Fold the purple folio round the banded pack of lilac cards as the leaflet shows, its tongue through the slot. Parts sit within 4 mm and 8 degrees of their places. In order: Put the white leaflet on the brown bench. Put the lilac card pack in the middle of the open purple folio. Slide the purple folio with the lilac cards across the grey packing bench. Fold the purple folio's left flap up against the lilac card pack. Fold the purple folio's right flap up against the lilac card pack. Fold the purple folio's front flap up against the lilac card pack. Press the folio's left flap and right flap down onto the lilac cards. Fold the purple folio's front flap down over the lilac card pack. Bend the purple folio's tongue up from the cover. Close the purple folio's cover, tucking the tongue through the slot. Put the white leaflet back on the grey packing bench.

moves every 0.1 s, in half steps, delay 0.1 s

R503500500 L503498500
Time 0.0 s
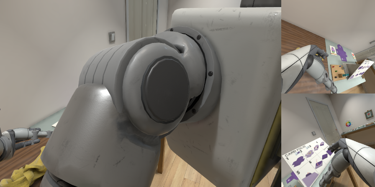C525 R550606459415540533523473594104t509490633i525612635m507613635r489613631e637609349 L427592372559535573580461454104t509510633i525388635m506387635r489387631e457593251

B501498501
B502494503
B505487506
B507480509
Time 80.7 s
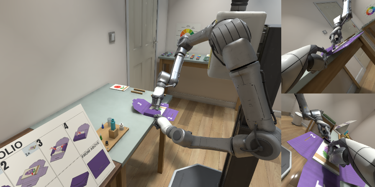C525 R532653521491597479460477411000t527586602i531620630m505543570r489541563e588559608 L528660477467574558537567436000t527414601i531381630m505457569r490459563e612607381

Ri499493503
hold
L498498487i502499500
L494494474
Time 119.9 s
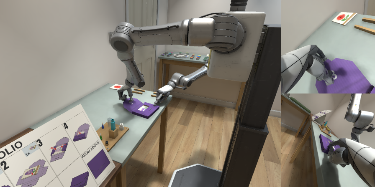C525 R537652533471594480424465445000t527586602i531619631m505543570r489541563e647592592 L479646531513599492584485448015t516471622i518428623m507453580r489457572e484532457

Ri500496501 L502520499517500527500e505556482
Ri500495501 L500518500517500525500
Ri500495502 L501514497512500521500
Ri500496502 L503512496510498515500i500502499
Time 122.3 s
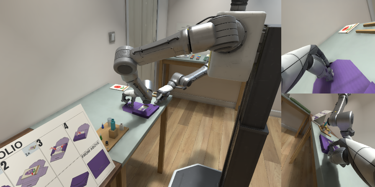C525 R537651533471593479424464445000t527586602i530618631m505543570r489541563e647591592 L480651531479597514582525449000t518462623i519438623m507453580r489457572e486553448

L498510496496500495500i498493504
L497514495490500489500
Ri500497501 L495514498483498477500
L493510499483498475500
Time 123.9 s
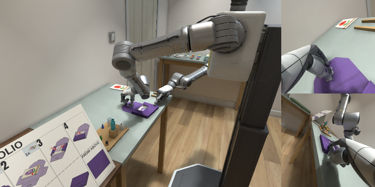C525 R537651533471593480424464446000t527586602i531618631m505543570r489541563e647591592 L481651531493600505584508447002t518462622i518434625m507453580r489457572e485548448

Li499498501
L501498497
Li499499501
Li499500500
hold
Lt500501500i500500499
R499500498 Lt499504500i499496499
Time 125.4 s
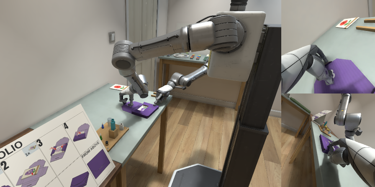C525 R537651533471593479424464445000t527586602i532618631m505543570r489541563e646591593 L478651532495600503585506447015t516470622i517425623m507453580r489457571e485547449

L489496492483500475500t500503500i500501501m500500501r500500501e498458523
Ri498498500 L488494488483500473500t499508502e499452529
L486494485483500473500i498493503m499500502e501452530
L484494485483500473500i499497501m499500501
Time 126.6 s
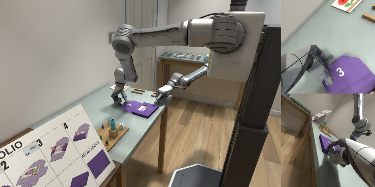C525 R536651533471593479424464445000t527586602i530618631m505543570r489541563e646591593 L473649527537590477576456452014t516471623i518427623m506453580r489457571e486532460

hold
L499484498
L499468498
L504452498502500504500
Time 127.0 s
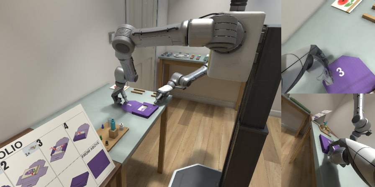C525 R536652533471593480424464445000t527586602i531619631m505543570r489541563e646591593 L473648527537590477576456453014t516471623i518427623m506453580r489457571e486531460

L516450497504500509500
Ri500498501 L544464490508498516500
L573484485512498521500
L592500480516498524500
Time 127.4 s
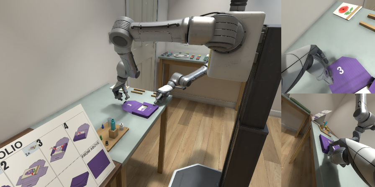C525 R536651533471593479424464445000t527586602i531619631m505543570r489541563e646591593 L476639527531593480579463452014t516471623i518427623m506453580r489457571e484524457

L597510480516500524500e495542480
Ri501499501 L598514482516500524500e501554488
L596516483516498524500e507558501
L580524486517498525500
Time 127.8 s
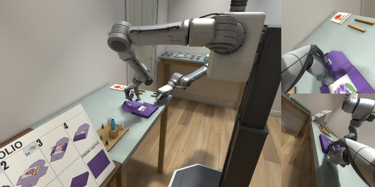C525 R536651533471593479424464445000t527586602i531618631m505543570r489541563e646592593 L494641524515598490584482449014t516471623i518427623m506453580r489457571e482530452

Ri500499500 L561538489516498524500
Ri500498500 L539544493511500519500
Ri500499500 L518538496508500512500
Ri500499500 L510524502503500507500e512528512
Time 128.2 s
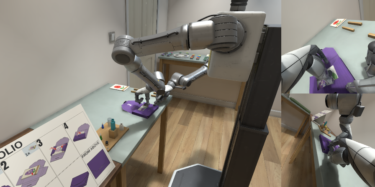C525 R537651533471593479424464445000t527586602i531619631m505543570r489541563e646591593 L506647523499600500586501449014t516471623i518427623m506453580r489457571e485544453

L508510507e510510515
L508506507
Ri500501500 L507506505
L506504504
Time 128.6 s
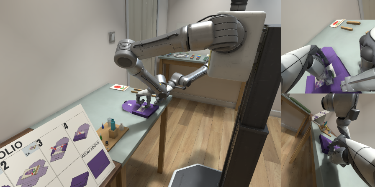C525 R537652533471593480424465445000t527586602i531618631m505543570r489541563e646591593 L507649524496600502586505449014t516471622i518427623m506453580r489457571e487547455

L506504504
hold
hold
hold
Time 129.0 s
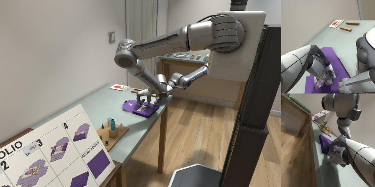C525 R536652533471594480424465445000t527586602i531619631m505543570r489541563e646591593 L508649525496600502586504449014t516471622i518427623m506453580r489457571e487547456

L502498499
L500492500
L496488502
L492488502t500500499
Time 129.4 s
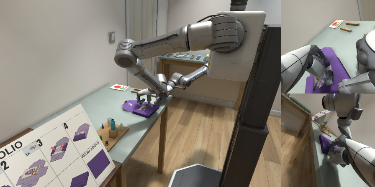C525 R536652533471593480424464445000t527586602i531619631m505543570r489541563e646591593 L508648525496600502586504449015t516471622i518427623m506453580r489457571e487547456

L485496505498500496500
L481508507496502491500e496486502
L486514507
L494512505
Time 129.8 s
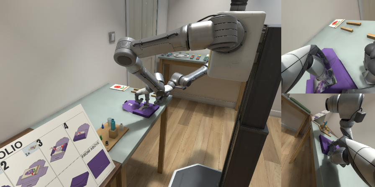C525 R536651533471593480424464445000t527586602i531619631m505543570r489541563e646591593 L505649527499600500586501449014t516471622i518427623m506453580r489457571e487545456

Ri499499500 Lt500500501
L501500497500500500500
hold
Ri500498500
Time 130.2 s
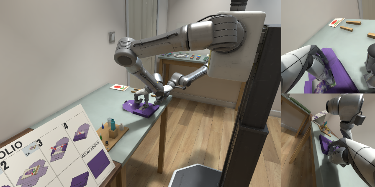C525 R536651533471593480424464445000t527586602i531619630m505543570r489541563e646591593 L504650527500600500586500449014t516470622i518427623m506453580r489457571e487545457

hold
L501498497
Ri499497501 L501496497
Ri500498501 L503496501
L504498505
Ri500498501 L505498506
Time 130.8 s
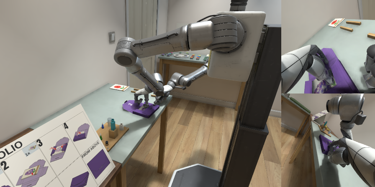C525 R536651533471593480424464445000t527586602i531619630m505543570r489541563e646591593 L505650528500600500586500449014t516471622i518427623m506453580r489457571e487545457

Ri499497502 L504498505
hold
L502498499
hold
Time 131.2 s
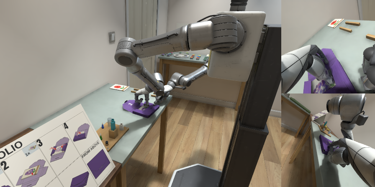C525 R536651533471593479424464445000t527586602i531618631m505543570r489541563e646591593 L505650529500600499586500449014t516471622i518427623m506453580r489457571e487545458

hold
Lt500500499
Ri500498500
L502498499
hold
L502498499
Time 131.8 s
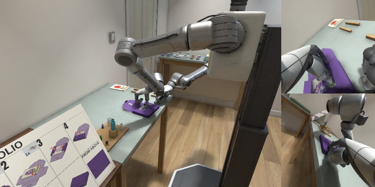C525 R536651533471593479424464445000t527586602i531618631m505543570r489541563e646591593 L505650529500600500586500449014t516471622i518427623m506453580r489457571e487545458

hold
hold
L501502497t500500501
L501504497
R499500498
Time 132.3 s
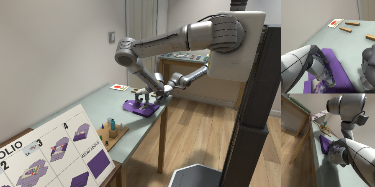C525 R536651533471593480424464445000t527586602i531618631m505543570r489541563e646591593 L505650529500600500586500449014t516471622i518427623m506453580r489457571e488546458

R496500500i501499501 L501502497
R495500503
R495500503
hold
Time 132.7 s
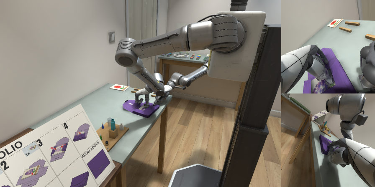C525 R536652534471593479424464445000t527586602i532618631m505543570r489541563e645591593 L505650529500600500586500449014t516470622i518427623m506453580r489457571e488546458

Ri499499500 Lt500501501
R501500497
R503500496i498500500
hold
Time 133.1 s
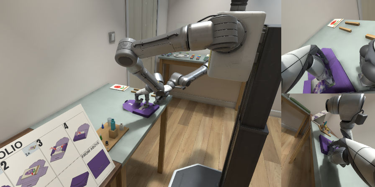C525 R536652534471593479424464445000t527586602i532618631m505543570r489541563e645591593 L505650529500600500586500449014t516470622i518427623m506453580r489457571e488546458

hold
R500500496 Lt500502501
hold
R501500497
R503498501i499499501
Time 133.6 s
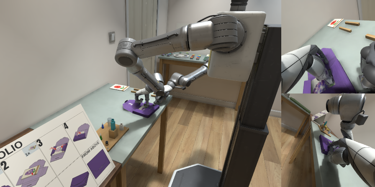C525 R536652533471593479424464445000t527586602i531619631m505543570r489541563e645591593 L505650529500600500586500449014t516471622i518427623m506453580r489457571e488546458

R504496503
R505496506
R506498508
R507500510i500498500
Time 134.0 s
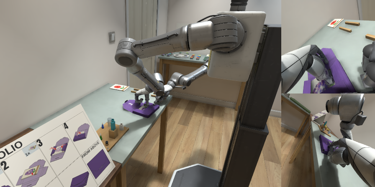C525 R537651534471593480424464445000t527586602i531620631m505543570r489541563e646590594 L505650529500600500586500449014t516471622i518427623m506453580r489457571e488546458

R506500508 Lt500502502
R504502503
R501504497
Ri500497501 L500498496
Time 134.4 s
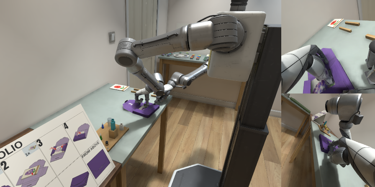C525 R538651536471593480424464445000t527586602i531620630m505543570r489541563e647589595 L505650529500600500586500449014t516471622i518427623m506453580r489457571e488546458

L499490494
Ri500497501 L495474494499500498500
Ri500497501 L484458494498500496500t500500499e486454493
L460450495492500488500
